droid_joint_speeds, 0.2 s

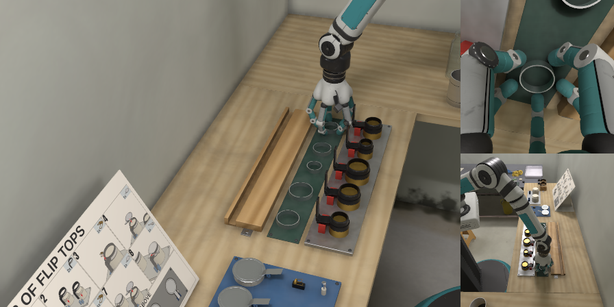R joints 39 56 94 0 30 13, 486 -348 818, 0 0 -100, 61 -79 0, 52, tips 0 -34 147, 33 -11 147, 20 27 146, -20 28 146, -33 -11 147. Torso joints 769. Camera 690 1138 1834, 4 -80 -60, -100 -2 -4

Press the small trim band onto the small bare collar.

[0.00, 0.01, -0.01, 0.00, 0.00, 0.00, 0.67, 0.000, 0.007, 0.000, -0.007, 0.002, 0.000, -0.005, -0.011, -0.001, 0.008, -0.008, -0.004, 0.009, 0.001, 0.000, 0.000]
